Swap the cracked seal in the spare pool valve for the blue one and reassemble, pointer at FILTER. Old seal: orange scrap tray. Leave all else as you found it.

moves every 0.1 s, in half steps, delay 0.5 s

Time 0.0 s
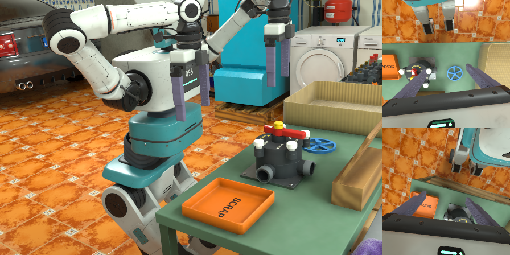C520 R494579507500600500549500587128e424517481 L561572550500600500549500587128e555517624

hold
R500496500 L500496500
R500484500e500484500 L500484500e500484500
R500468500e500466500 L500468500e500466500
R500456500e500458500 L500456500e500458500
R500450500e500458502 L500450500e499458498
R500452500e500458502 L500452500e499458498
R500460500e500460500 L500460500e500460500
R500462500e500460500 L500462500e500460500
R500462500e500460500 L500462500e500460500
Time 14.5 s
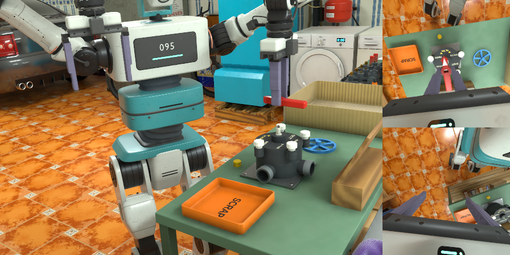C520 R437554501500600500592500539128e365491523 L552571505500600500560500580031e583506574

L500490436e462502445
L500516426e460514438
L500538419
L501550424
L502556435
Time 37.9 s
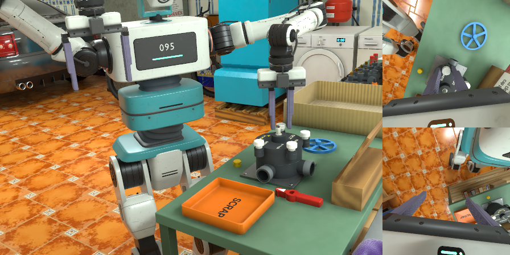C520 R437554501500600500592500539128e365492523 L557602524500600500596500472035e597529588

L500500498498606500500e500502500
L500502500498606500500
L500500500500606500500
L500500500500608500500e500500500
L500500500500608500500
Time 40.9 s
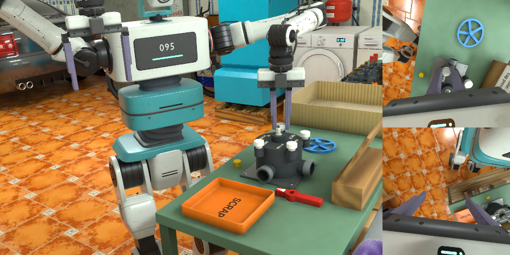C520 R437554501500600500592500539128e365491523 L557602525500600500600500499025e597528588

L501496496498394500500
L503494497498392500500e498490501
L502494499500392500500
L502494499498392500500
L502494499498400500500e496486501
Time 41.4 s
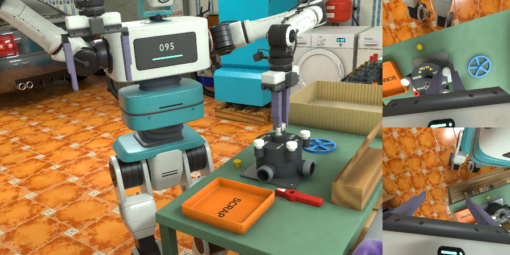C520 R437554501500600500592500539128e365492523 L557602525500600501553500585025e596527588

L502494499500438500500
hold
hold
hold
L502494499500498500510
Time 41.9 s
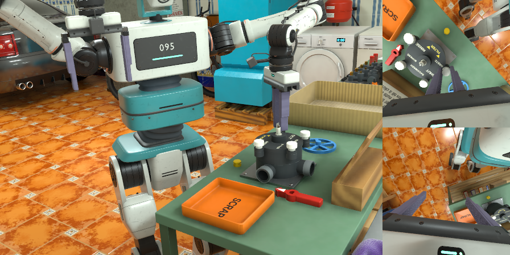C520 R437554501500600500592500539128e365491523 L557602525500600500465500594025e596526588

L502494499500494500500
L502494500500500500500
L502494500500514500500
L500498500500550500500
L500502500500588500500
L500502500500604500500
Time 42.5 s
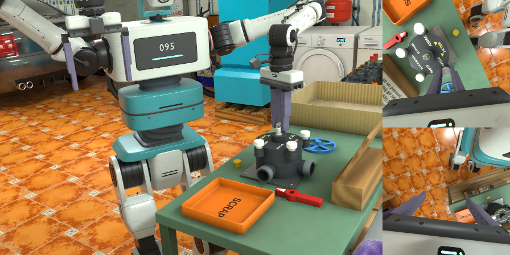C520 R436554501500600500592500539128e365491523 L557602524500600500448500585025e596524588

L500502500500608500500e500504498
L500500500500608498500
L500500500500608498500
L500502502500608500500
L500500500500606500500e501504502
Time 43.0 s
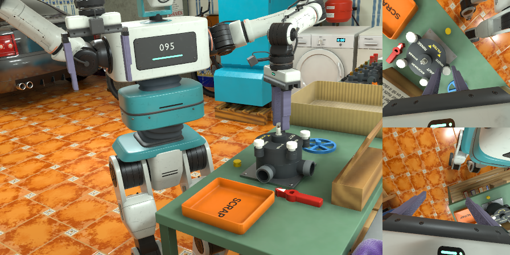C520 R436554501500600500592500539128e365491523 L557601524500600500481500598035e596525588

L500500500500608500500
L500500500500608500500
L500502500500608500500e500504498
L500502500500608500500
L500500500500606500500
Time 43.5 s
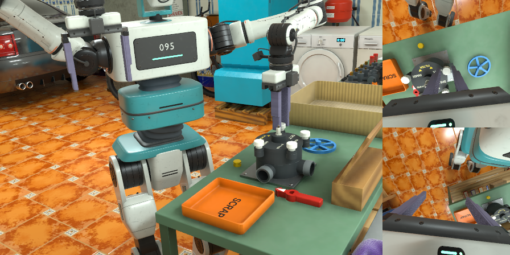C520 R437554501500600500592500539128e365492523 L557601525500600500581500559035e597528588

L500500500500606498500e502504500
L500500500500608498500
L500500500500608500500e500502500
L500502500500608500500
L500500500498608500500
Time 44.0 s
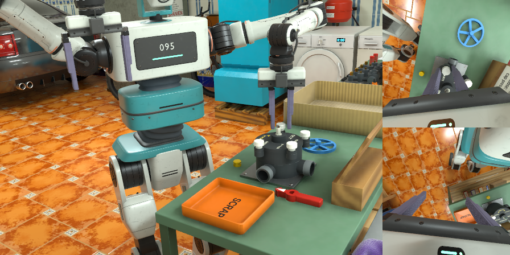C520 R436554501500600500592500539128e365491523 L557602524499600500592501460035e597530588

L500500500500608500500e501500502
L500500500500606500500
L500500500500606500500
L500502500500608500500
L500502500500608500500e500502500
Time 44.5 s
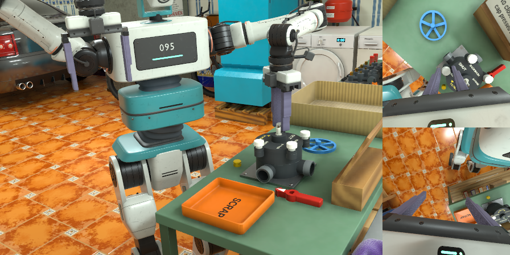C520 R437554501500600500592500539128e365492523 L557602524500600500513500401035e597531588

L500500500500600500465
L500500500500566500500
L500500500500526500500
hold
L500500500500488500500
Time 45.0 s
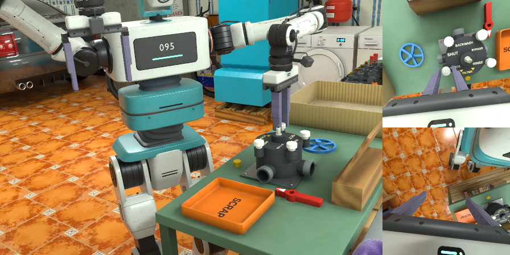C520 R437554501500600500592500539128e365492523 L557602524500600500422500438035e598532588

L500500500500448500500
L500500500500412500500e500492502
L500500500500396500500
L500500500500392500500
L500500500500392500500
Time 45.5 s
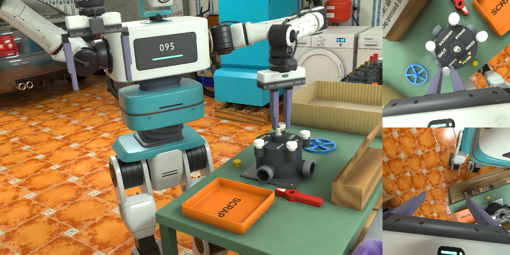C520 R437554501500600500592500539128e365492523 L557602525500600500404500472025e598533588

L500500500500392500500e498492500
L500500498500392500500
L500500498500392500500
L500500498500392500500e498492500
L500500498500392500500
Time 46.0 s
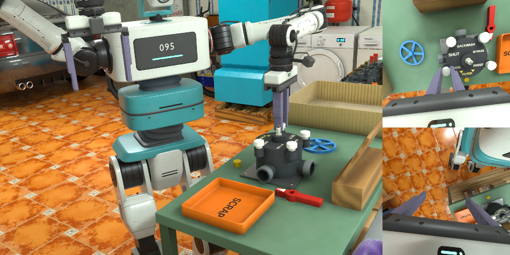C520 R437554501500600500592500539128e365492523 L557602525500600500459500409025e598532588

L500500498500394500500
L500500498500394500500e500490502
L500500498500392500500
L500500498500392500500
L500498498500392500500
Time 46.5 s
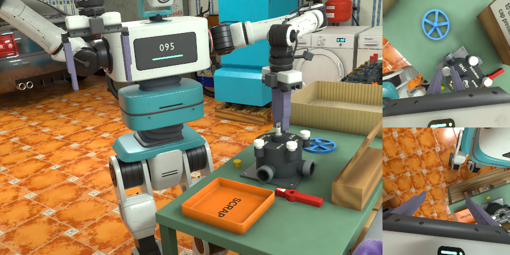C520 R437554501500600500592500539128e365492523 L557602525500600500549500413025e597530588

L500498498500392500500e498492500
L500496498500392500500
L500496498500392500500
L500496498500392500500e498492500
L500494498500392500500
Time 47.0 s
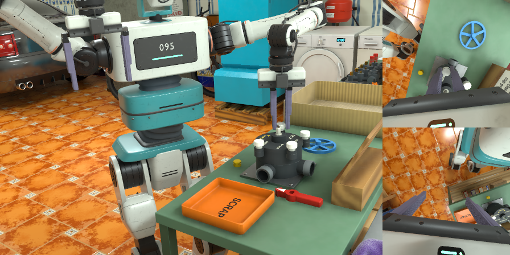C520 R436554501500600500592500539128e365491523 L557602525500600500600500497025e597529588

L500494498500392500500
L500492498500392500500e498488501
L500496498500392500500e496486499
L500500500500400500500
L500502502500438500500
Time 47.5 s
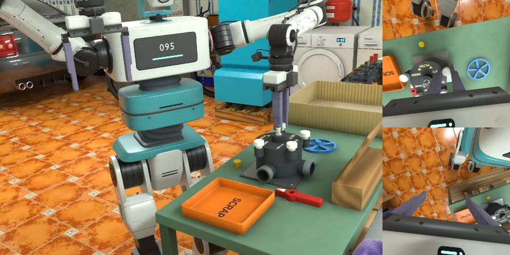C520 R437554501500600500592500539128e365491523 L557602525500600500545500589025e597527588

L500502502
hold
hold
L496486501500526500500
L486472505500556500500
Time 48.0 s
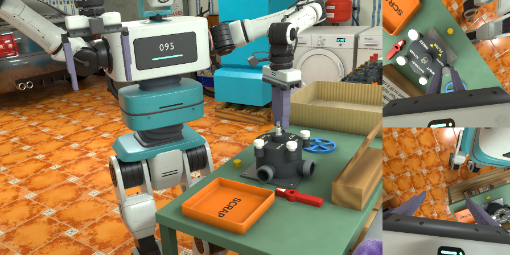C520 R436554501500600500592500539128e365491523 L557601524500600500452500588025e596525588

L464480513500580500500e495486495
L442496518500598500500
L431512520500608500500
L431526522502610500500
L439542520502612500500e491510461
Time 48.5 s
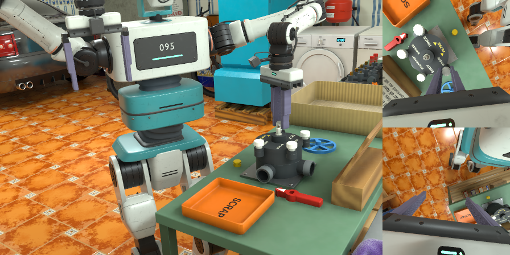C520 R437554501500600500592500539128e365491523 L556599525500600500462500592025e596524588

L449556516500612502500e491516463
L462566511500612502500e494528466
L476572506500612500500e494534466
L486574505500610500500e495536472
L493568502500604500500e499534481
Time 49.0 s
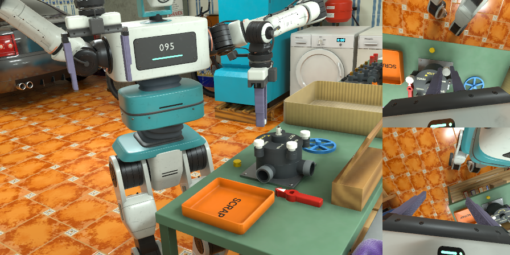C520 R436554501500600500592500539128e365491523 L542600529500600500545500589025e594524582

L498552501498588500500e501524490
L500534500498568500500e500514494
L500516500500538500500
L500506500500512500517
hold
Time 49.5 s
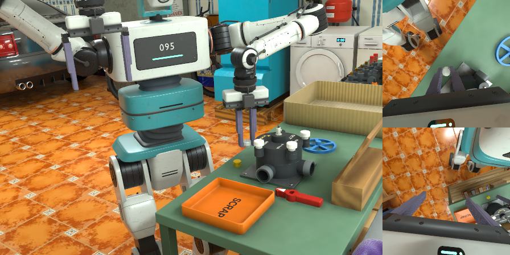C520 R436554501500600500592500539128e365492523 L532620532500600501600500492025e592533571

hold
hold
hold
hold
hold
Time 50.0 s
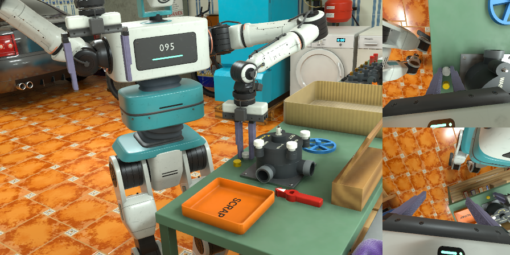C520 R436554501500600500592500539128e365492523 L532627532500600500588500452025e592535570

hold
L500478500500512500500
L500454498500528500500
L503430497500548500500
L510412494500566500500
L519406488500578500500e503460530
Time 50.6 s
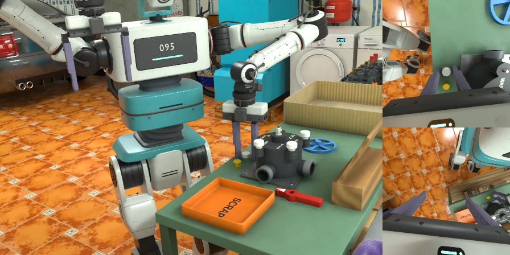C520 R436554501500600500592500539128e365492523 L532627532500600500588500452042e592535570

L530410481502586500500e503466528
L545420470502594499500e506480526
L557432461500600498500e507498520
L569448456500602500500
L574466451500600500500
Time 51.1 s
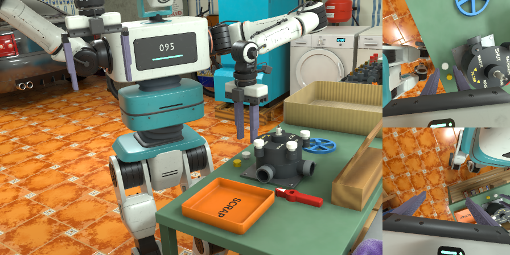C520 R436554501500600500592500539128e365491523 L534607531500600499553500415042e593526576

L579480450499600498500
L579492448499598498500
L574508451499596498500e500512492
L567526455499594498500e499516487
L547542469499586498500e502528490
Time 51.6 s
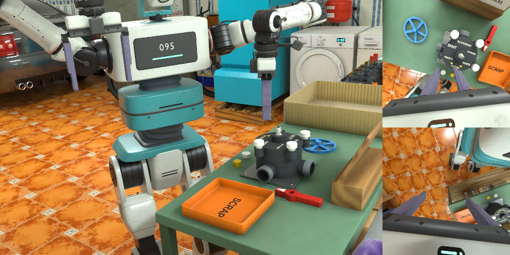C520 R437554501500600500592500539128e365491523 L550590520499600500464500407042e595526581

L525556484498576500500
L510552492498560500500
L502540499498544500460
L498522500498524500460
L500508500500508498460
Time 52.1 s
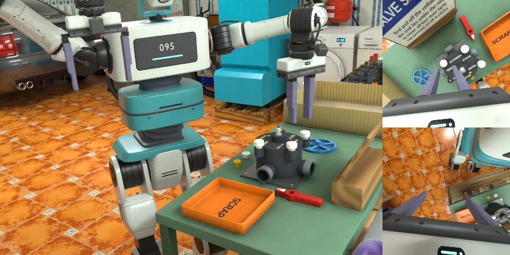C520 R437554501500600500592500539128e365491523 L569594508500600501405500469042e595531578

L500500500500502500464
L500500500500500500500
hold
hold
hold
